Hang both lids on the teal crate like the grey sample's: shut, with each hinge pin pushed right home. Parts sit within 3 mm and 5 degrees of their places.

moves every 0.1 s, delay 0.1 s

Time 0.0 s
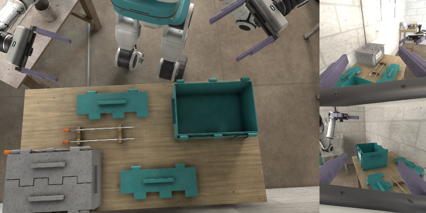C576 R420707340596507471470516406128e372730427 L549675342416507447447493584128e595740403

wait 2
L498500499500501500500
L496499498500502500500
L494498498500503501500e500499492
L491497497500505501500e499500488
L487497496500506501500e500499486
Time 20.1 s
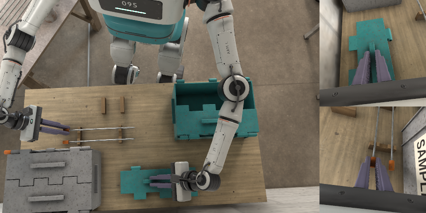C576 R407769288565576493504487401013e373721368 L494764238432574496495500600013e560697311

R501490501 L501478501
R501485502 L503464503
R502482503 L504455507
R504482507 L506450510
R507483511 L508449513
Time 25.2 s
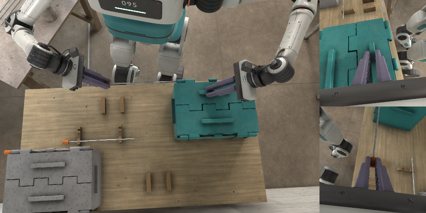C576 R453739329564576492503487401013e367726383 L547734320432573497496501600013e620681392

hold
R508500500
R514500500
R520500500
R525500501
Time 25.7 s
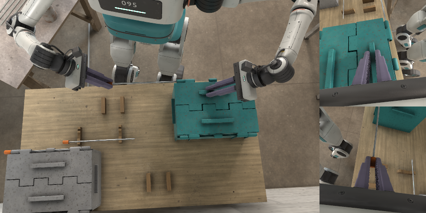C576 R457740329564576492503487401013e369727381 L547734320432573497496501600013e620681392

R531500501
R537500501
R540499502
R541499502
R541499502
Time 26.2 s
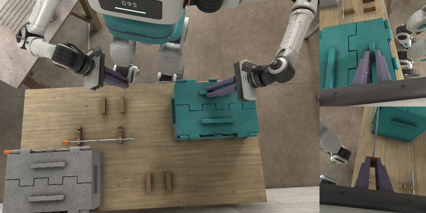C576 R475740330564577492503487401013e380730369 L547734320432574497496501600013e620681392

R541500502e531509481
R541500501
R541500501
R541499502
R541499502
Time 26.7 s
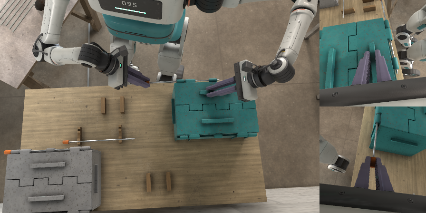C576 R495740331564577492503488401013e396732359 L547734320432574497496501600013e620681392

R540499502
R539500501
R533500501
R525499501e521502496
R515499500
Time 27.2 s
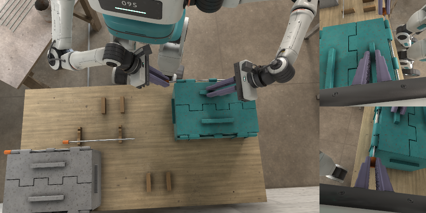C576 R511740331564577492503487401013e410732353 L547734320432574497496501600013e620681392

hold
hold
R503500500
R503500500500500499510
hold
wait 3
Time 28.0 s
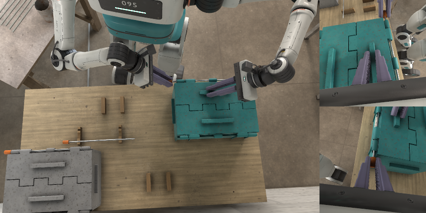C576 R513739331564576492503487401023e411732353 L547734320432574497496501600013e620681392

hold
R498500499
R490500499
R481500500
R477500500
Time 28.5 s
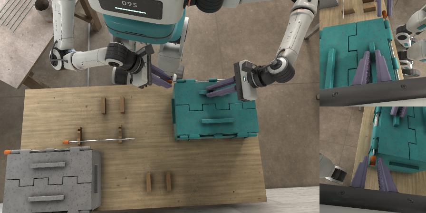C576 R509739331564576492503487401023e408733354 L547734320432573497496501600013e620681392

R479500499
R488500499
hold
hold
R500500499500500500477
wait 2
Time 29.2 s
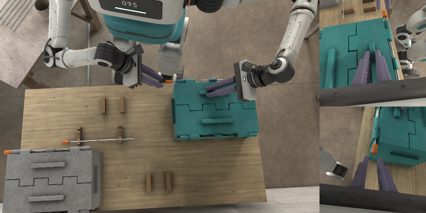C576 R503739331565576492503487401023e402733356 L547734320432573497496500600013e620681392

hold
hold
hold
R501501500
R504501500
R508500500
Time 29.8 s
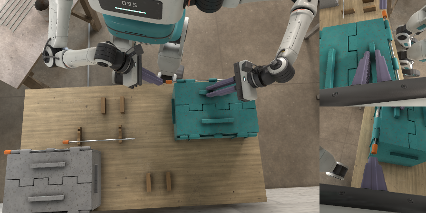C576 R503739331565576492503487401000e403733356 L547734320432573497496500600013e620681392

R511500500
R511500500
R512499501
R514499501
R514500501
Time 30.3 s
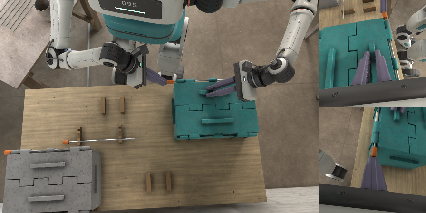C576 R508739331564577492503487401000e408732354 L547734320432573497496500600013e620681392

R513500501
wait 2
R506499501
hold
R505499501 L498503500
R497498501 L498501500
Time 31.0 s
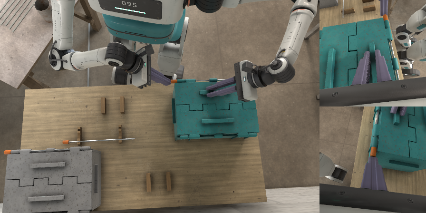C576 R511740331563577492503487401000e409732353 L548734320432574497496500600013e620681392

R486497500500499498528e488504507 L498500500500500500533
R469499494499500500500e476503511
R458501489498500501500
R453503483496500502500
R453506478494500502500 L500500500
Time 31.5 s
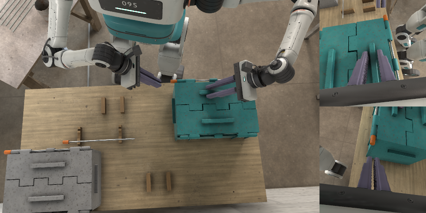C576 R496739328564577490503485401026e395732358 L547734320432574497497500600044e620681391

R453507476494501502500
R453508476494501503500
R453508475494501503500e472494519
R453507475494501503500e475494520 L500499500
R453507476494501503500e476493520 L500492500
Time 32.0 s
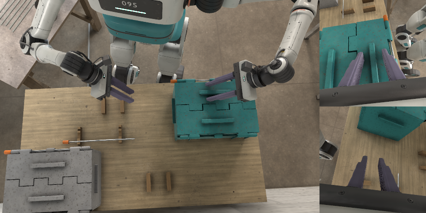C576 R470743315560578480503473404028e378728370 L547734320432574497496500600046e620681392

R452507476494501503500e478492519 L500485498
R453507475494501503500 L503481489
R453507475494501503500 L506481477500500501500
R453507475494501503500 L509487466500500502500
R453507476494501502500 L510493459500500502500
